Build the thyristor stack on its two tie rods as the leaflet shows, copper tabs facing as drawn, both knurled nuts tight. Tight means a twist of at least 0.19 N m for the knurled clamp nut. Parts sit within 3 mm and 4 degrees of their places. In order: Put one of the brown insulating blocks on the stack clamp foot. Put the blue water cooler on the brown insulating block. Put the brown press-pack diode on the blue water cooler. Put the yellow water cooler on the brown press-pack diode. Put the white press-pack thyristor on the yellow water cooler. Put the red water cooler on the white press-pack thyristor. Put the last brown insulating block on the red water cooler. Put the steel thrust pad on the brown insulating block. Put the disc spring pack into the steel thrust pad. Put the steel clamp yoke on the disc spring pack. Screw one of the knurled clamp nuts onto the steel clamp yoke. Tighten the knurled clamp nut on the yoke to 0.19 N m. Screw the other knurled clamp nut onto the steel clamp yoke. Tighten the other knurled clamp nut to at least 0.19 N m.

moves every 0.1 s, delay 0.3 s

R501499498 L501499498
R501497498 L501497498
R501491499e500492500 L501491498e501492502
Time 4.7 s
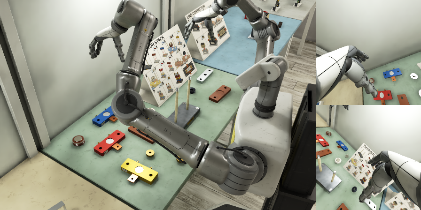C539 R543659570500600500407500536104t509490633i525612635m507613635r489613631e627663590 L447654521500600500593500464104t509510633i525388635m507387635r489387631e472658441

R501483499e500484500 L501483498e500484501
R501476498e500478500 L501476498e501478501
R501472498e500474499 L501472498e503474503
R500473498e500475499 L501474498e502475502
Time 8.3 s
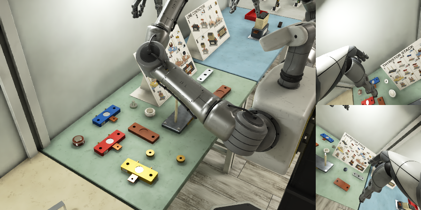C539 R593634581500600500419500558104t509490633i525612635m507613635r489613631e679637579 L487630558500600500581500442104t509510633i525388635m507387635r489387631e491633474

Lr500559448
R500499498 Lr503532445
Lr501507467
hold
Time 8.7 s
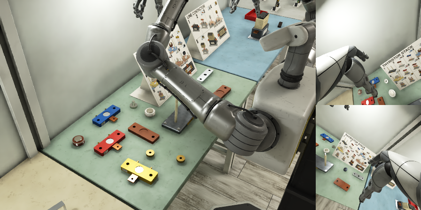C539 R593634581500600500419500558104t509490633i525612635m507613635r489613631e679638579 L488629558500600500581500442104t509510633i525388635m507387635r486439618e492633474

Lr500500497
hold
Rr500493501
Rr499465497
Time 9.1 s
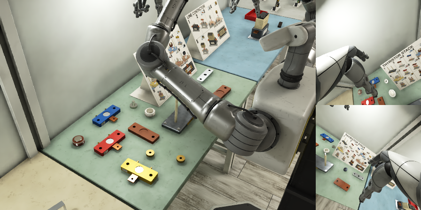C539 R593634581500600500419500558104t509490633i525612635m507613635r489613631e679638579 L488629558500600500581500442104t509510633i526388635m507387635r489456572e492633474

Ri501500500r500435471
Rr500441448
Rr503468445
Rr501493467
Rr500501489
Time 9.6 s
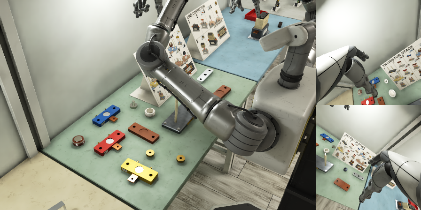C539 R593634581500600500419500558104t509490633i525612635m507613635r486561618e679638579 L487629558500600500581500442104t509510633i526388635m507387635r489456572e492633474

Rr500500497
L500501497500501500500t501495501i500504501m500503500
L500503494500504500500t501492501i500507501m500507500e494502495
L499509489500507500500t502489500i500510500m500510500e485505485
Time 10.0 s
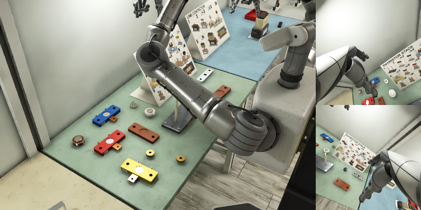C539 R593634581500600500419500558104t509490633i526612635m507613635r489544573e679638579 L487629558500600500581500442104t509510633i526388635m507387635r489456572e492633474

L497519484501511500500t501496500i500509500m500505500e475509475
L496530480501516500500t500497500i500503500m500505500e468513465
L495539476500520499500t500499500i500499500m500501500e465513455
L495545473499522499500t500489500i500503500m500505500r500500499e467519452
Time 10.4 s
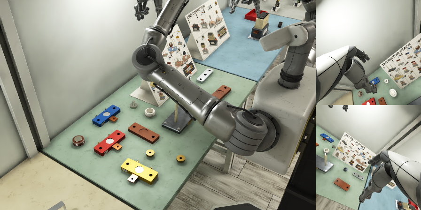C539 R593634581500600500419500558104t509490633i526612635m507613635r489544572e679638579 L487633555499600500576500435088t510500634i526397636m506395635r489456572e488634471

L496548472500523499500t500500499i500499500m500501500e472531457
L496548473500523498500t500499500i500499500
L496548473500523498500t499504500i500500499m500501500
L495549473500523499500t500501500e487550466
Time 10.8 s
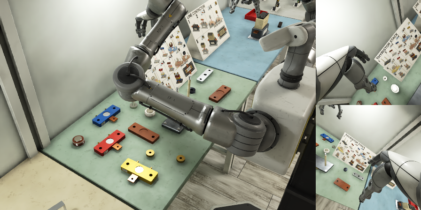C539 R593634581500600500419500558104t509490633i526612635m507613635r489544572e679638579 L485651545498600500553501416079t511495634i526400636m506399635r489456571e473641452

L495549473500522499500i500502500r500500501e491547467
L496549473500522499500e494542465
L496549473499522499500e497538466
L495549473499522499500
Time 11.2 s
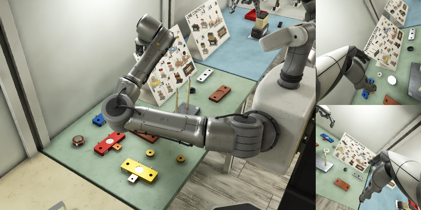C539 R593634581500600500419500558104t509490633i526612635m507613635r489544572e679638579 L483672534499600500521501402081t511498634i526400635m506400635r489456571e465660436

L495549474500522499500
L495550474500522499500
L495549474500521500500
L496548475500521500500
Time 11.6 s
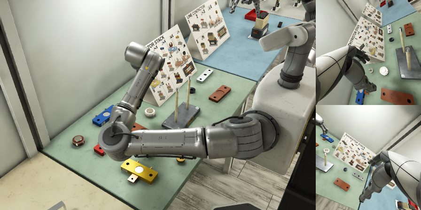C539 R593634581500600500419500558104t509490633i526612635m507613635r489544572e679638580 L481694523499600500488500401081t511498634i526401636m506400635r489456572e463676420

L496549475499521500500
L496546478499519500500
L497541482500515499500
L498531487500510499500
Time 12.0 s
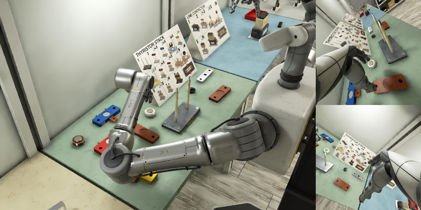C539 R593634581500600500419500558104t509490633i526612635m507613635r489544572e679638580 L479716512499600500456500410081t511498634i526401636m506401635r489456572e465688408

L499521493500505500500
L500512497
L501505499
hold
